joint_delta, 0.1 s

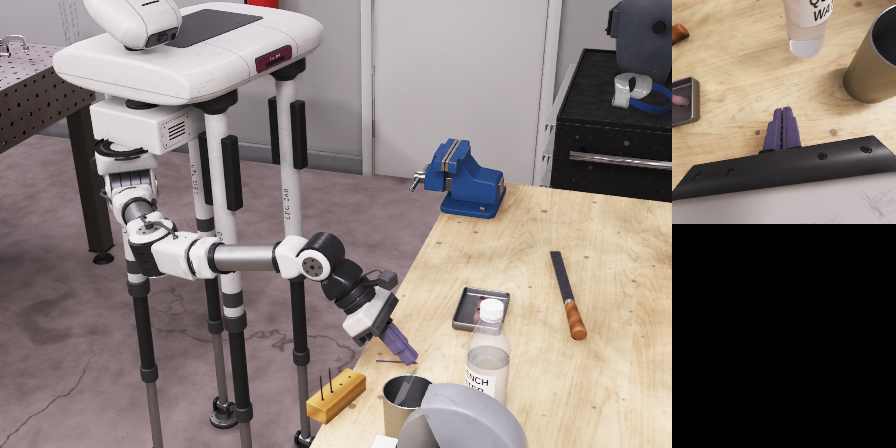R joints -47 94 -77 52 -93 59 -4, 410 788 945, -14 67 -73, 98 21 1, 1. Torso joints 525. Camera 1487 1354 1822, -74 -49 -46, -54 84 -2

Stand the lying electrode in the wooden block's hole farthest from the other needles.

R575476510619456404555499
